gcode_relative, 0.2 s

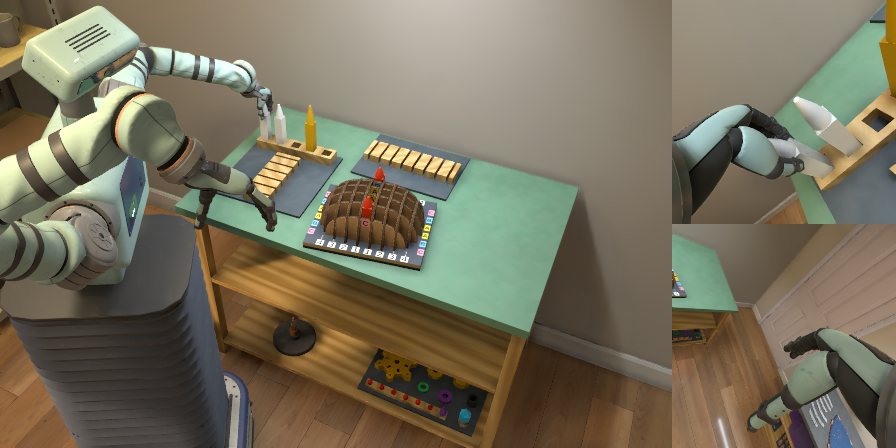R 336 -352 601, 0 0 -100, 100 0 0, 81, tips 13 -10 103, 18 89 104, 3 90 105. L 314 696 129, 0 0 -100, -46 -89 0, 21, tips 13 -23 105, 18 -57 106, 3 -56 106. Base. Camera 442 -1022 1190, 4 74 -67, 100 -6 0

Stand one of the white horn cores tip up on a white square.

T2 G91 G1 X0.5 Y0.5 Z6.6 A0.0 B0.0 C0.0 S5.9
